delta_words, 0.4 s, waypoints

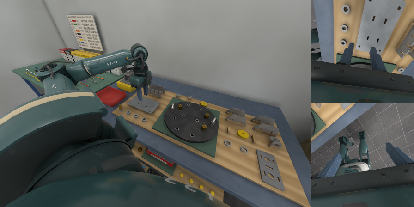R 325 97 -42, 0 100 0, 66 0 -76, 110. L -64 320 448, 0 100 0, 49 0 87, 40. Base. Head 49 40. Camera 441, 0 64 77, 100 0 0

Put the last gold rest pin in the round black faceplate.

R right 0 tipaway 0 L left 124 down 12 away 4 tipleft 1 B500500500
